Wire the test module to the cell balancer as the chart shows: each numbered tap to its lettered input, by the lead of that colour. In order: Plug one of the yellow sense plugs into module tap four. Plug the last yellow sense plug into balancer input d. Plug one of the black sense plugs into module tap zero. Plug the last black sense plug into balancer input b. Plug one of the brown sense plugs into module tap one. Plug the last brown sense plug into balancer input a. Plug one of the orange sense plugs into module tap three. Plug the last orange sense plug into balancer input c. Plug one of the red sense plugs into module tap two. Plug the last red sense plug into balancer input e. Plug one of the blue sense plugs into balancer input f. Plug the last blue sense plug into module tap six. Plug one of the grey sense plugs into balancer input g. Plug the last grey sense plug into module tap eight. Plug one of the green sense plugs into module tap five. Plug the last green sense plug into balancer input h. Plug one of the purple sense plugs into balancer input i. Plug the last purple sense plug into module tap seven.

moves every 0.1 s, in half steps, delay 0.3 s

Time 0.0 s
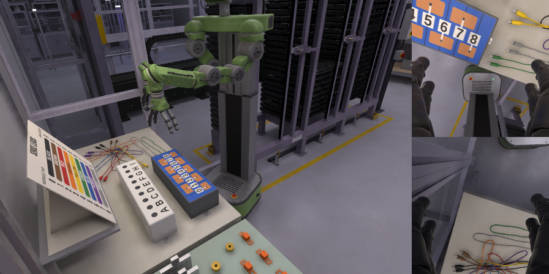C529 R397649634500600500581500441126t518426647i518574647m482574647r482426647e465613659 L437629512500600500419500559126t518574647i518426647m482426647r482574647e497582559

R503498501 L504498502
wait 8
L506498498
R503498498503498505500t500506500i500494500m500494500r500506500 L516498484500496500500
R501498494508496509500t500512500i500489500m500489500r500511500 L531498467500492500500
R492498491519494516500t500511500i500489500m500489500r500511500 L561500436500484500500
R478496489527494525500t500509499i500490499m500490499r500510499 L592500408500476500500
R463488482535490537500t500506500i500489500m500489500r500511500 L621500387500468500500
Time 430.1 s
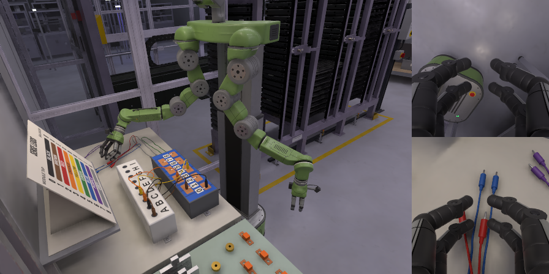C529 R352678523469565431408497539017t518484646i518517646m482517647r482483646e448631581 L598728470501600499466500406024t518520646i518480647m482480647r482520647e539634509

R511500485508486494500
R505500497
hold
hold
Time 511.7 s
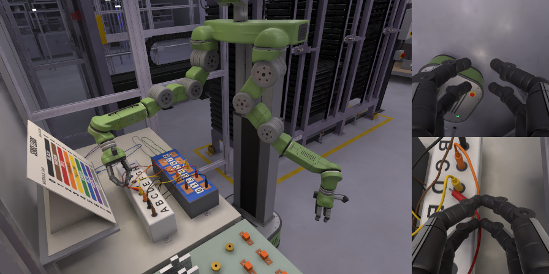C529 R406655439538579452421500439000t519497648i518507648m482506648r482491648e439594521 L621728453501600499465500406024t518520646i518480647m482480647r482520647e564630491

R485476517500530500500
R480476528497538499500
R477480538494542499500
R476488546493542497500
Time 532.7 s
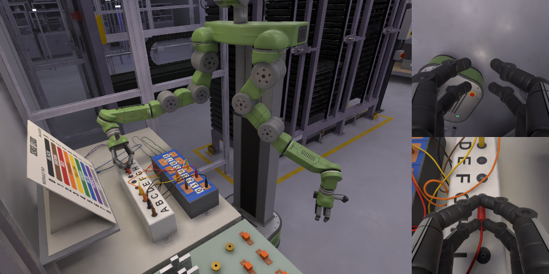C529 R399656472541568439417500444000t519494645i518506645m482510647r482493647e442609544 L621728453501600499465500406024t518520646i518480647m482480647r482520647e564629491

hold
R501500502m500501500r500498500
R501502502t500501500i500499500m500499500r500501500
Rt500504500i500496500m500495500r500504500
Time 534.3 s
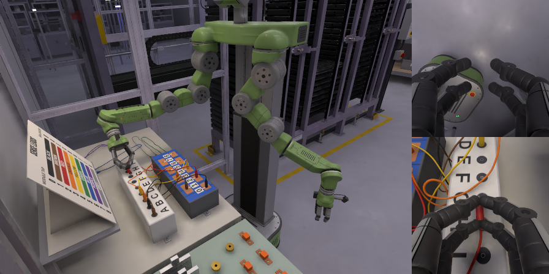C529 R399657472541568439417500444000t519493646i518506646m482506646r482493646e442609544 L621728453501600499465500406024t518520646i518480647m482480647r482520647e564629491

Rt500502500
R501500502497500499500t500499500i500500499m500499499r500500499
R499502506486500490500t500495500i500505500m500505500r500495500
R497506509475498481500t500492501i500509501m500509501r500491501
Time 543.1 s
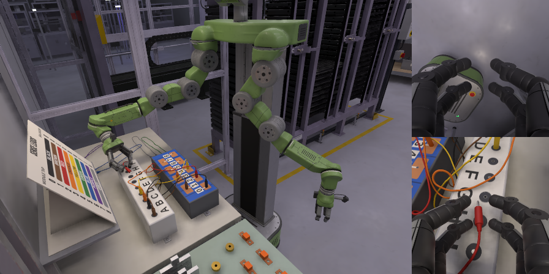C529 R397658472557563447431500427022t519481646i518519647m482519646r482481647e430600539 L621728453501600499465500406024t518520646i518480647m482480647r482520647e565628490

Re500510500
hold
Rt500503500i500497500m500498500r500503500
Rt500503499i500495499m500496499r500504499
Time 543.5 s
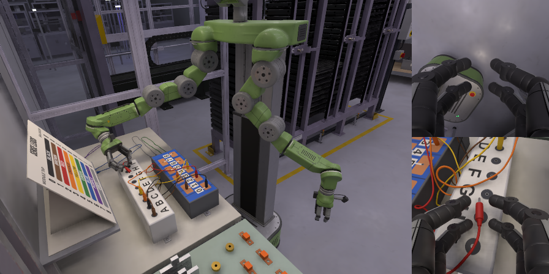C529 R396658474560561448434500425022t519481646i518519647m482519646r482481647e426599538 L621728453501600499465500406024t518520646i518480647m482480647r482520647e565628490

Rt500506498i500490497m500491497r500509497
Rt500501500i500499500m500499500r500501500
Rt500503500i500496499m500497499r500504499
Rt500499502i500501502m500502502r500498502
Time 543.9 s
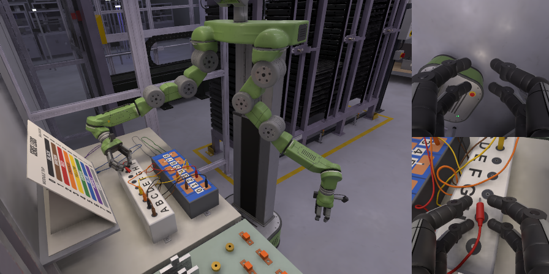C529 R396658474559561448434500425016t519484646i518516646m482516646r482484646e426599538 L621728453501600499465500406024t518520646i518480647m482480647r482520647e565627490

Rt500503501i500497501m500498501r500502501
Rt500504500i500497501m500498501r500503501
Rt500506500i500495500m500496500r500505500
Rt500505500i500495500m500496500r500505500
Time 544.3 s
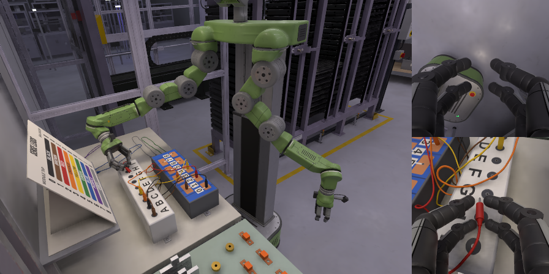C529 R396658474559561448434500425011t519486647i518512646m482514646r482486646e426599538 L621728453501600499465500406024t518520646i518480647m482480647r482520647e565627490

Rt500505500i500495500m500496500r500505500
Rt500501500i500499500m500499500r500501500
Rt500503498i500495497m500494497r500506497
Rt500506497i500490495m500489495r500511495
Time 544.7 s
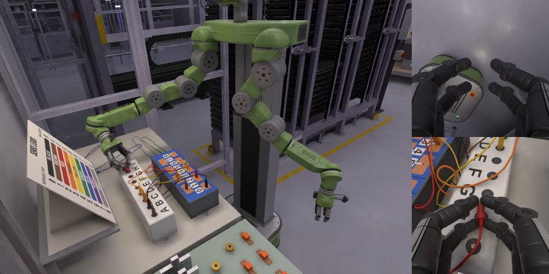C529 R396658474559561448434500425000t519492647i518507647m482511647r482490647e426599538 L621728453501600499465500406024t518520646i518480647m482480647r482520647e565627490

Rt500508496i500488494m500487494r500513494
Rt500506497i500491496m500490496r500511495
Rt500508497i500488495m500487495r500513494
Rt500508496i500488494
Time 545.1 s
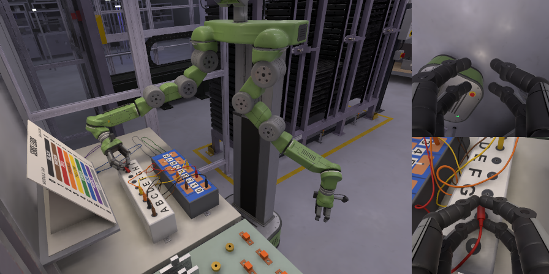C529 R396658474559561448434500425000t519494646i518505646m482510646r482492646e426599538 L621728453501600499465500406024t518520646i518480647m482480647r482520647e565627490

hold
Rt500508496m500487494
R504494499502496503500
R507490495506490508500
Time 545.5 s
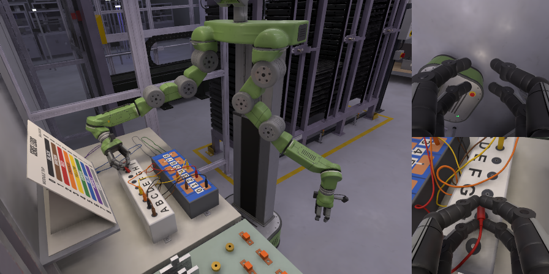C529 R396658474559561448434500425000t519494646i518505646m482510646r482492646e426599538 L621728453501600499465500406024t518520646i518480647m482480647r482520647e565627490

R511482488510482515500
R516478481514474520500
R522474475518466526500
R527474472519460531500
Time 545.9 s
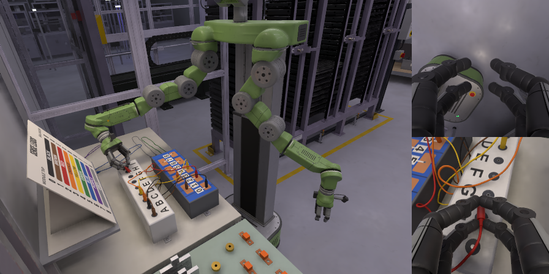C529 R397656473559566454439500420000t519494646i518505646m482509646r482492646e427597535 L621728453501600499465500406024t518520646i518480647m482480647r482520647e565627490

R530472470517456535500
R531474471513456537500
R531476471511456536500
R532478473508456536500
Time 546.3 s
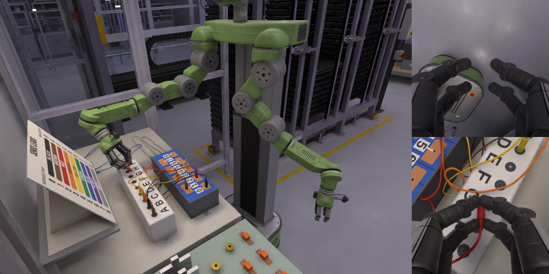C529 R401653468554580476459500409000t519494646i518505646m482509646r482492646e430592528 L621728453501600499465500406024t518520646i518480647m482480647r482520647e565627490

R532480473504454538500
R532482473502452538500
R532484473497452538500
R531484474495452538500
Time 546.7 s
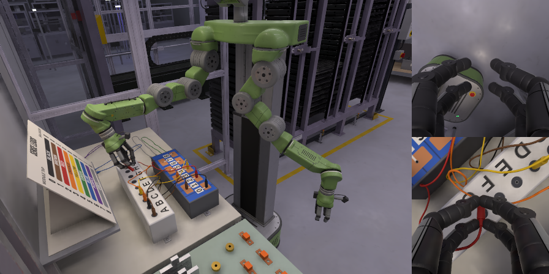C529 R406648462535594496490500400000t519494646i518505646m482509646r482492646e439591519 L621728453501600499465500406024t518520646i518480647m482480647r482520647e565627490

R531488474492452537500
R529492475489452537500
R528498473485450537500
R526502475481450535500
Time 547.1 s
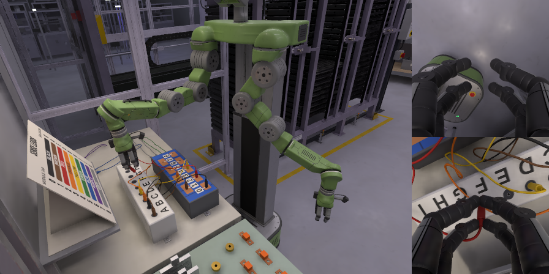C529 R412645457508600501525499403000t519494646i518505646m482509646r482492646e451598516 L621728453501600500465500406024t518520646i518480647m482480647r482520647e565627490

R523504477480456531500
R520504479479462526500
R514502481484474519500
R506502488491484511500
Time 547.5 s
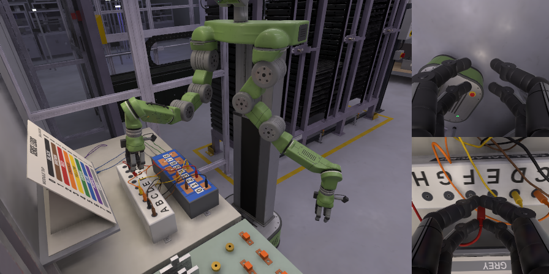C529 R417645449481597486560500420000t519494646i518505646m482509646r482492646e464615520 L621728453501600500465500406024t518520646i518480647m482480647r482520647e565627490

R503500493495494506500
hold
hold
hold
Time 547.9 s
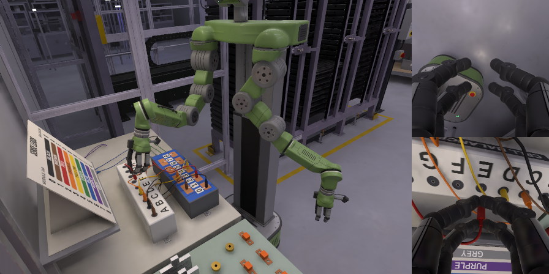C529 R419646446475594476571501429000t519494646i518505646m482509646r482492646e467621522 L621728453501600499465500406024t518520646i518480647m482480647r482520647e565627490

hold
hold
R499500506
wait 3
R499508503
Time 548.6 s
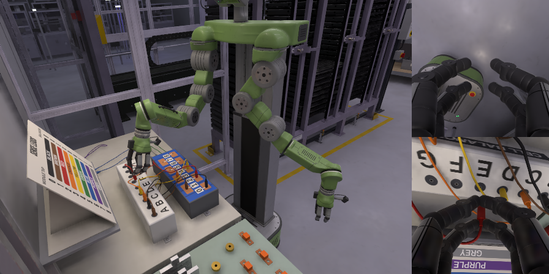C529 R419646446474593475570500429000t519494646i518505646m482509646r482492646e468621523 L621728453501600499465500406024t518520646i518480647m482480647r482520647e565627490

R499518503502498499500
R499526503
R498526501
R499522503499500498500
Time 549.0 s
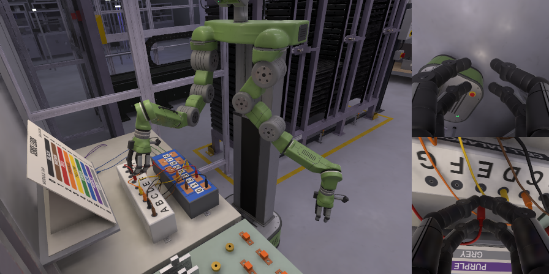C529 R419648446475594475571500429000t519494646i518505646m482509646r482492646e468622523 L621728453501600499465500406024t518520646i518480647m482480647r482520647e565627490

R499514503
R499512503
R501510502
R502510503
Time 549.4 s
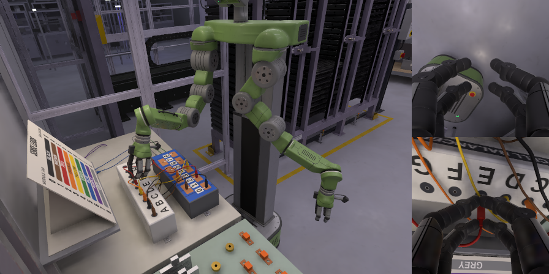C529 R419652446476594475571500429000t519494646i518505646m482509646r482492646e468624524 L621728453501600500465500406024t518520646i518480647m482480647r482520647e565627490

R502510503
R499510503
hold
hold
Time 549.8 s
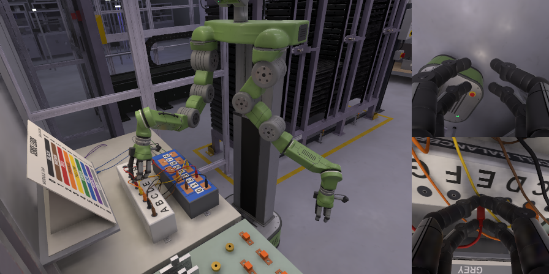C529 R419654446476594475571500430000t519494646i518505646m482509646r482492646e468624524 L621728453501600499465500406024t518520646i518480647m482480647r482520647e565627490

hold
R501512504t500512494i500482490m500482491r500520490
R501518504t500514493i500479489m500479490r500522489
R501526504m500479489r500523488
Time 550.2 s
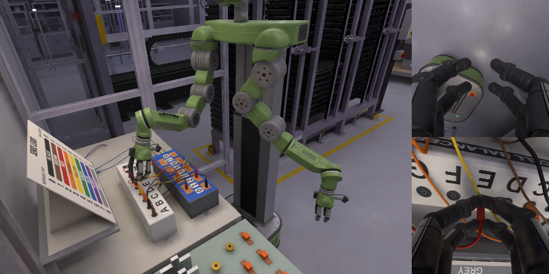C529 R418655446475594475571499430000t519494646i518505646m482509646r482492646e468625524 L621728453501600499465500406024t518520646i518480647m482480647r482520647e565627490

R501532504
R501534504i500480488
R501538504m500479490r500522489
R501538504
